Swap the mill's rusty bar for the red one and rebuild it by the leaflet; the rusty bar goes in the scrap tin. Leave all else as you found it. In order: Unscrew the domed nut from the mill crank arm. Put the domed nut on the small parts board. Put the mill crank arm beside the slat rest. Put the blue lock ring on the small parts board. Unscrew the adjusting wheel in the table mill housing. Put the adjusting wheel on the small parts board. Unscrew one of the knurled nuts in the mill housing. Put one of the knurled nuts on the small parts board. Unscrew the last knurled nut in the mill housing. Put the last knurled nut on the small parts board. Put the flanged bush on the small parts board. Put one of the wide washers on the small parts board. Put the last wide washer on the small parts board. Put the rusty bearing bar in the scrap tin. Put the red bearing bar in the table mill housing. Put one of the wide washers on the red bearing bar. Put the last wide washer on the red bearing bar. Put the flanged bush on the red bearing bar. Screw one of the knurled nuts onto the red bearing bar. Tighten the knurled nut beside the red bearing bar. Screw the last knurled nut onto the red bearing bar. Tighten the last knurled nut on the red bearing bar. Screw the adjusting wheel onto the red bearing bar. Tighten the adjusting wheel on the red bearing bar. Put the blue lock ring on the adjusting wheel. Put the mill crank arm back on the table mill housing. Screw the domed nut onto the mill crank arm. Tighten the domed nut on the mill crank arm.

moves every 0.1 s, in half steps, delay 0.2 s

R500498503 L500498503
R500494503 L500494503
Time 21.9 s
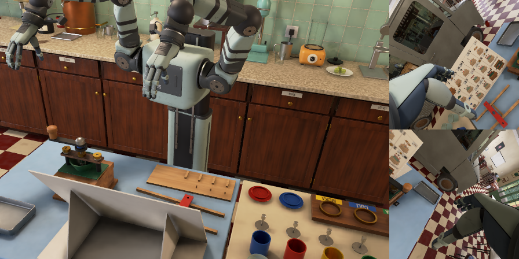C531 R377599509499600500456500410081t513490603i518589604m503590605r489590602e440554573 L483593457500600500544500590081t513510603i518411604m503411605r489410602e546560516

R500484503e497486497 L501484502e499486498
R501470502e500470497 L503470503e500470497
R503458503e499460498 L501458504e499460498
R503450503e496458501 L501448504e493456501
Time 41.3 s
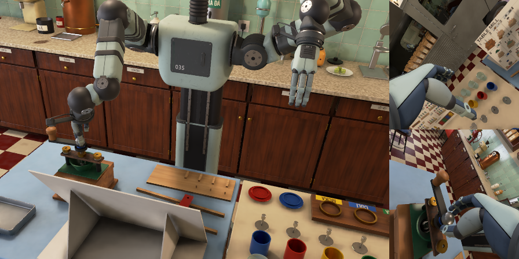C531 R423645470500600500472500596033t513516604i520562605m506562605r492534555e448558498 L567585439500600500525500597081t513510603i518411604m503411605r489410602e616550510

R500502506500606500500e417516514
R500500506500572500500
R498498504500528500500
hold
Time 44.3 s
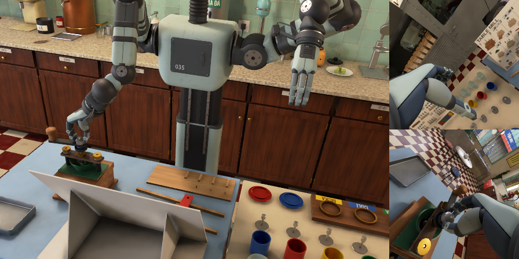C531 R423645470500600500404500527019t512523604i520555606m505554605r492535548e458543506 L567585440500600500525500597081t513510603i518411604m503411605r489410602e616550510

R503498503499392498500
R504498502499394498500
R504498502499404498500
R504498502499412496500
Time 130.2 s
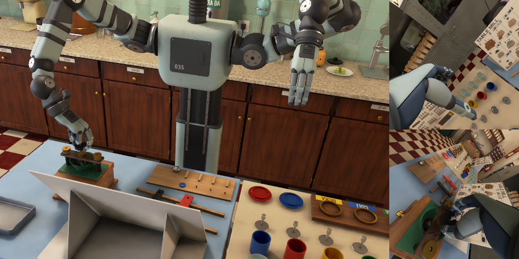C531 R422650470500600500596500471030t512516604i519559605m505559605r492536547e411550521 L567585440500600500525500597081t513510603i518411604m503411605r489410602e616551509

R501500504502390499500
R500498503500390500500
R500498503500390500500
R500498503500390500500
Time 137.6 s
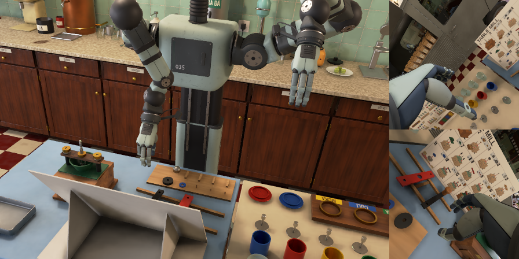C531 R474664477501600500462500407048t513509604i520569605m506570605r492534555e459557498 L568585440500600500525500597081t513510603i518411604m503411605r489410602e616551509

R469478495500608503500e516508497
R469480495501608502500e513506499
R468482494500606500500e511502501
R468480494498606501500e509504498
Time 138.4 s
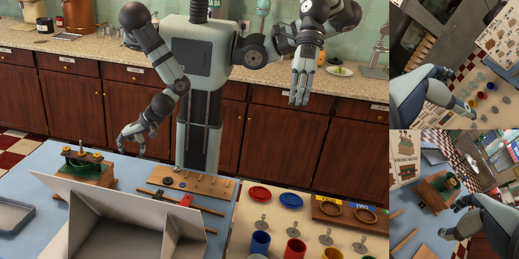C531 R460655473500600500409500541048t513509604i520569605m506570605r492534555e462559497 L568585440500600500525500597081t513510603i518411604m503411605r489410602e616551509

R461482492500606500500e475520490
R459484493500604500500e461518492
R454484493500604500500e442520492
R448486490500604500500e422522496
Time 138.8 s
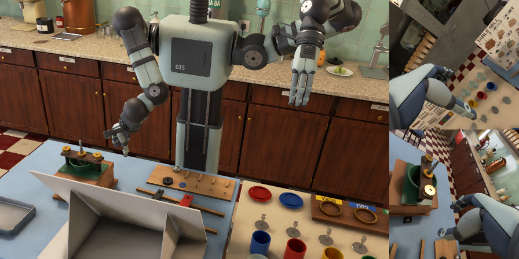C531 R452652471500600500466500594048t513509604i520569605m506570605r492534555e456562495 L567586439500600500525500597081t513510603i518411604m503411605r489410602e616551509

R444492488500598500500e413528501
R441498488500586500500
R452508491500562500500
R470520497498534501500
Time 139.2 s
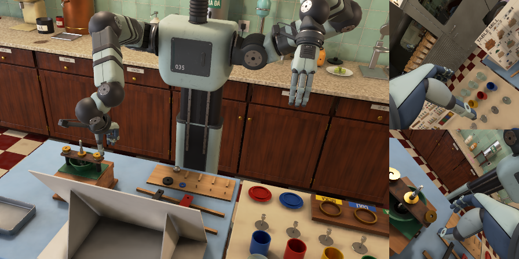C531 R442650468500600500531500595048t513509604i520569605m506570605r492534555e442566495 L567585440500600500525500597081t513510603i518411604m503411605r489410602e616551509

R487526501498514501500
R497526503
R500518503500500500500
R501508504500500500500
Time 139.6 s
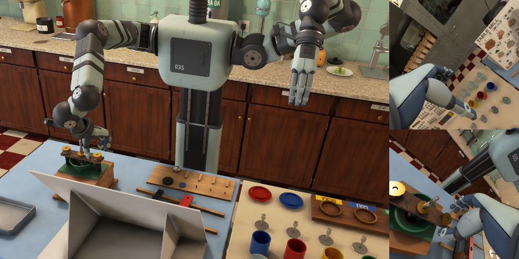C531 R436655466500600500553500585048t513509604i520569605m506570605r492534555e432573496 L567585440500600500525500597081t513510603i518411604m503411605r489410602e616551509

hold
hold
hold
hold
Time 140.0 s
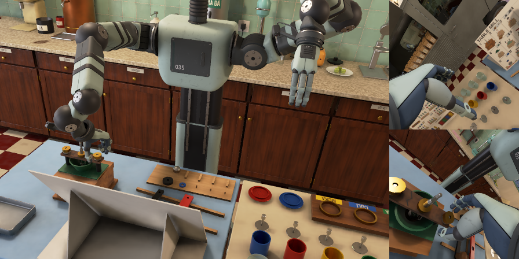C531 R436656466500600500553500585048t513509604i520569605m506570605r492534555e432574496 L567585440500600500525500597081t513510603i518411604m503411605r489410602e616551509

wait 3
Rt500504500i500496500m500496500
Rt500505500i500495500m500495500
Ri500495500m500495500
Rt500504500i500495500m500495500
Rt500504500i500495500m500495500
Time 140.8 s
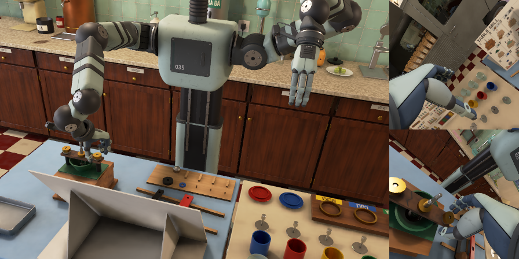C531 R436656466500600500553500585041t513512604i520566605m506566605r492534555e432574496 L567585440500600500525500597081t513510603i518411604m503411605r489410602e616551509

Rt500504500i500495500m500495500
Rt500504500i500495500m500495500
Rt499504500i500496500m500495500
Rt499504500i500495500m500495500
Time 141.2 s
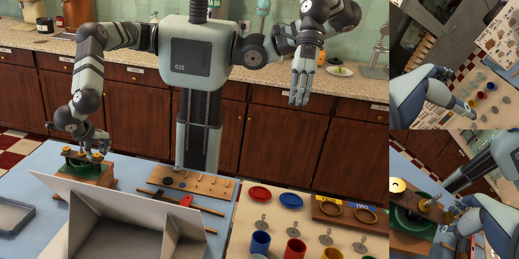C531 R436656466500600500553500585031t513516604i520560605m506560605r492534555e432574496 L567585440500600500525500597081t513510603i518411604m503411605r489410602e616551509

Rt500504500i500495500m500494500
Rt500504500i499500500m500494500
R498500504t500505500i500501500m500500499
Rt500501500i500499500m500498499
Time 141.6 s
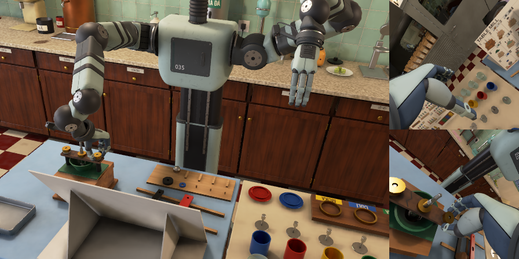C531 R436656466500600500553500585022t513521604i520556606m506555606r492534555e432574496 L567585440500600500525500597081t513510603i518411604m503411605r489410602e616551509

Rt501510497i499493498m499493497r500500499
Rt502520493i498487496m499487495r500500498
Rt503527489i498484495m499484493
R498498504500476500500t502519494i499489497m500489496r500500498
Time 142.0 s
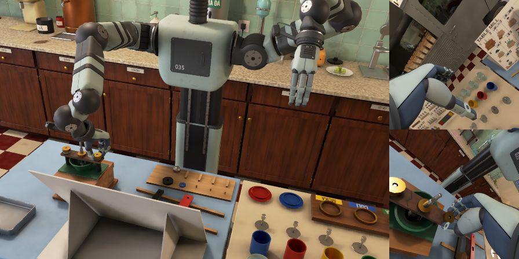C531 R436656466500600500553500585019t513523604i520556605m505554605r492534555e432574496 L567585439500600500525500597081t513510603i518411604m503411605r489410602e616551509

R498498504500432500500t501517494m500491496r500500498
R498496504500400500500t501519494i498490497m500490496r500500498
R497496503500390500500t502521492i497488496m499488495r500500498
R497496503502390499500t501519494i498489497m499490496r500500498
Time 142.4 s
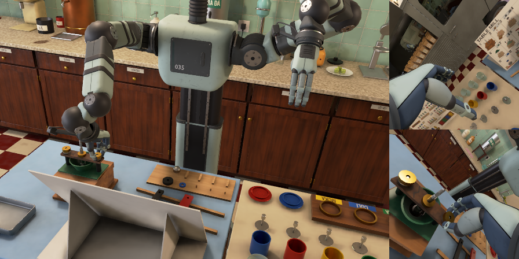C531 R436656467500600500522500598017t513524604i521555605m505553605r492534552e439572494 L567585440500600500525500597081t513510603i518411604m503411605r489410602e616551509

R496496501500390497500t502521492i498488496m500488495r500500498
R496496501499390498500t502524491i498486496m500487494r500500498
R497496503499392498500t503525490i497486495m500486493r500501498
R498498501499392498500e511456522
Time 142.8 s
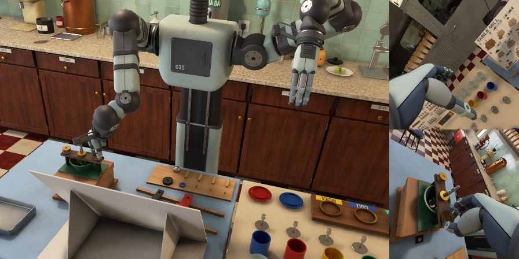C531 R436656467501600501442500582017t512524604i521555605m505553606r492534550e456563495 L567585440500600500525500597081t513510603i518411604m503411605r489410602e616551509

R498498501499390498500e483460520
R500496500499390498500
R500496500499390498500m500487494r500501499e490460525
R501498502499390498500
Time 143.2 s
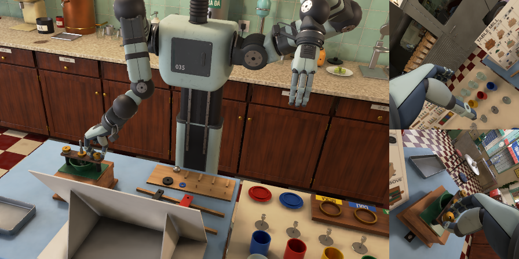C531 R436656467500600501401500512017t513524604i520554605m504552605r492535548e459553500 L567585440500600500525500597081t513510603i518411604m503411605r489410602e616551509

R501498502499392498500
R503498503499398498500
R503498503499408498500e438478523
R504498502499416498500t501524490r500501499e429484525
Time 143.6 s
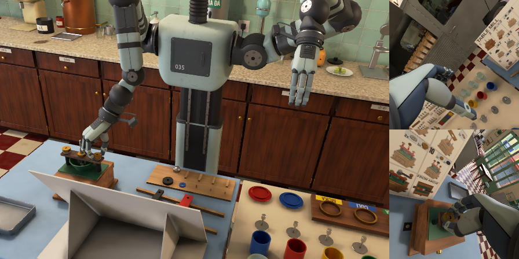C531 R436656467500600501423500436017t513525604i520555605m504552605r492536547e454545505 L567585440500600500525500597081t513510603i518411604m503411605r489410602e616551509

R505498503500420497500
R505498503500420497500
R505498503500418497500
R505498503500412497500
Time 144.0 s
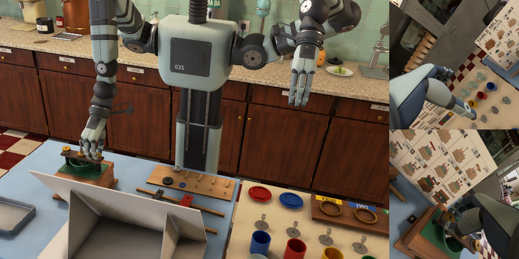C531 R435656467499600500476500403017t512525604i519555605m503553605r492536547e438541511 L567585439500600500525500597081t513510603i518411604m503411605r489410602e616551509

R505498503500404497500
R505498503500396497500
R505498503500390497500
R505498503500388497500
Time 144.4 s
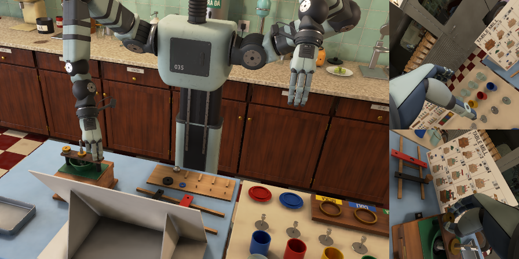C531 R435656467500600500543500410017t511524604i519554605m503553605r492537546e419545519 L567585440500600500525500597081t513510603i518411604m503411605r489410602e616551509

R505498503500388500500
R505498503500388500500
R504498505502386499500
R503498503502386499500
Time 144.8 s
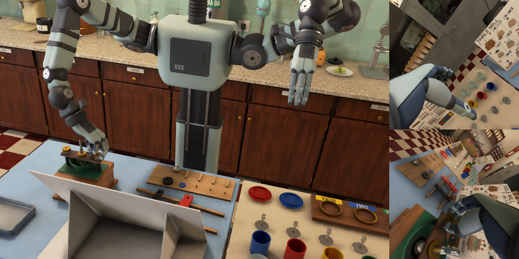C531 R435656466500600499598500480017t511523604i519553605m504552605r492537546e417555512 L567585440500600500525500597081t513510603i518411604m503411605r489410602e616551509

R503498503501388502500
R501498504501390502500
R501498504501388502500t503527490m501489495
R501496504501388502500
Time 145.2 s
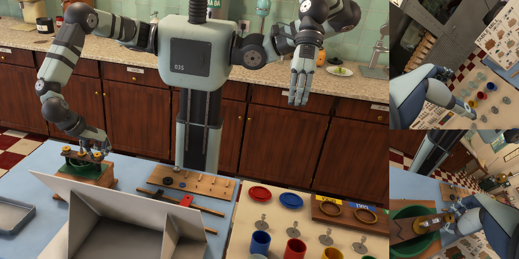C531 R436656466500600499586500551017t512523604i519553605m504551605r492537546e424562504 L567585440500600500525500597081t513510603i518411604m503411605r489410602e616551509

R500496503501392502500
R500496503501426502500
R500496503501470502500
Rt501526489i498486495
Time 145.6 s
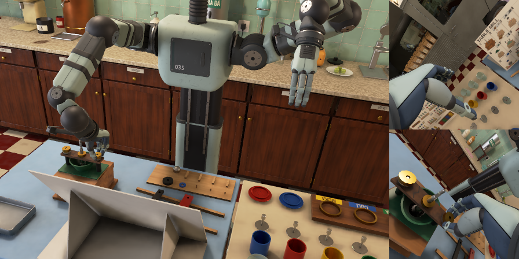C531 R436656466500600500524500597017t513524604i520554605m505552605r492537546e440568495 L567585439500600500525500597081t513510603i518411604m503411605r489410602e616551509

R498496504500500500500
Rt500522492i498488496m500490496
Rt500510497i499495498m500496498
R498498504500504500500t501500500i499500500m500500499
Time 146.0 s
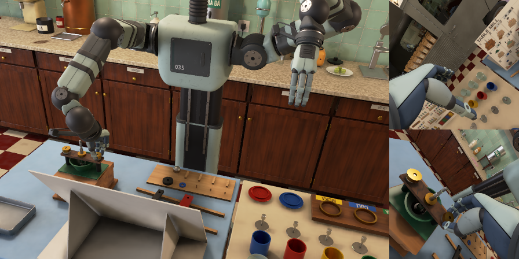C531 R436656466500600500518500598017t513524604i520554605m505552606r492537546e444569494 L567585440500600500525500597081t513510603i518411604m503411605r489410602e616551509

R498498504500506500500t501499500i500501500m500500499
Rm500500499
R498498504498504501500t500499500i500501500m500501500
R498498504498508501500t500499500i500502500m500502500
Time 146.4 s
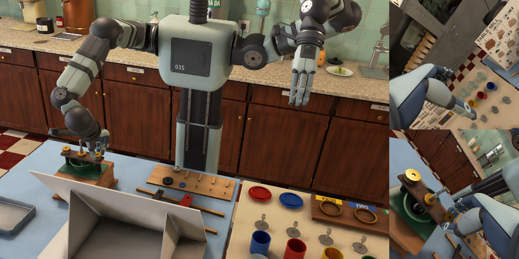C531 R436656467500600500520500598021t513521604i520556605m505554605r492537546e443569494 L568585440500600500525500597081t513510603i518411604m503411605r489410602e616551509

R498500504500540500500t500495500i500506500m500507500r500499502
R498500504500582500500t500495500i500506500m500509500r500499504
R497500503500604500500t500496500i500504500m500506500r500499504
R498500504500608500500t500499500i500501500r500499504
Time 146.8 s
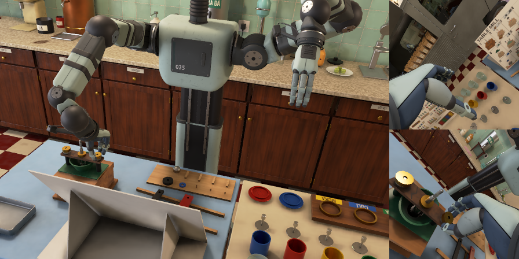C531 R436656467500600500550500586030t513518604i520561605m505560605r492536548e435568497 L568586439499600500525500597081t513510603i518411604m503411605r489410602e616551509

R501498504500610500500i500499500r500499504
R503496503500610500500r500499504
R503498503500608500500r500499504
R501498502500608500500
